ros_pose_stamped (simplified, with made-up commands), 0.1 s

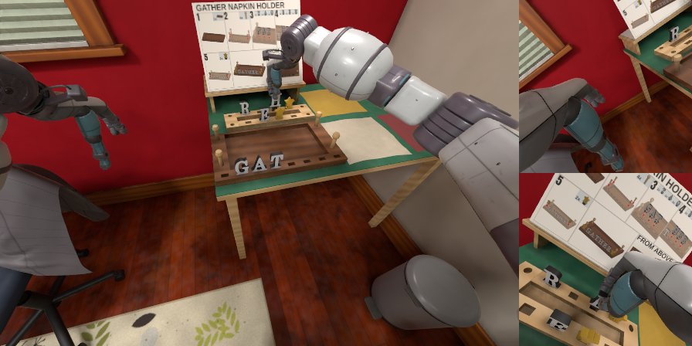R 983 -251 106, 7 0 -100, 100 2 7, 10, tips 22 42 153, 30 71 155, 6 73 154. L 730 279 135, 0 0 -100, -100 0 0, 119, tips 22 14 152, 30 -130 154, 6 -130 154. Base. Camera 256 -18 459, 65 -15 -75, -23 -97 0
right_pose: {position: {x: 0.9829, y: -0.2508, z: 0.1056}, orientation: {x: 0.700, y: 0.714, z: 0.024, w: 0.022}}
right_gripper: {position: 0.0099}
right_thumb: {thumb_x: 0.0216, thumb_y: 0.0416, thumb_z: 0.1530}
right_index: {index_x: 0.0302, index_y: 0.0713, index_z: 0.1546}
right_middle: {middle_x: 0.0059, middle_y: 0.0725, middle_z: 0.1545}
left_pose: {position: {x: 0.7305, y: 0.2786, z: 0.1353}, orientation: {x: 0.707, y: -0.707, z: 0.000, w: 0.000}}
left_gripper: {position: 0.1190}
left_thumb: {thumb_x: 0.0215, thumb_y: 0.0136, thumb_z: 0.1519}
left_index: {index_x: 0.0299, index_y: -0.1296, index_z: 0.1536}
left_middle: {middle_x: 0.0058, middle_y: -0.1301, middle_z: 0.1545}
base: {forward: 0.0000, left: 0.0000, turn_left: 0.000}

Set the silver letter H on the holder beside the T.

right_pose: {position: {x: 0.9829, y: -0.2508, z: 0.1287}, orientation: {x: 0.700, y: 0.713, z: 0.024, w: 0.022}}
right_gripper: {position: 0.0000}
right_thumb: {thumb_x: 0.0225, thumb_y: 0.0498, thumb_z: 0.1511}
right_index: {index_x: 0.0297, index_y: 0.0661, index_z: 0.1531}
right_middle: {middle_x: 0.0060, middle_y: 0.0695, middle_z: 0.1533}
base: {forward: 0.0001, left: 0.0000, turn_left: 0.000}
